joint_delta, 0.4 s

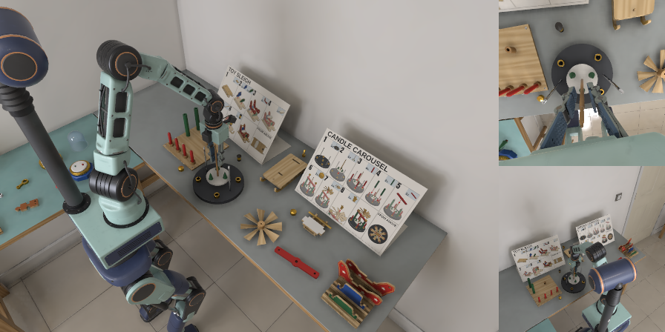R joints -27 20 -28 121 15 42 -19, 429 16 154, 0 0 -100, 14 -99 -1, 28. Torso joints 390. Base. Camera -142 -784 1148, 47 50 -73, 73 -68 0

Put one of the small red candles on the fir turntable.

R499492499498492508497501
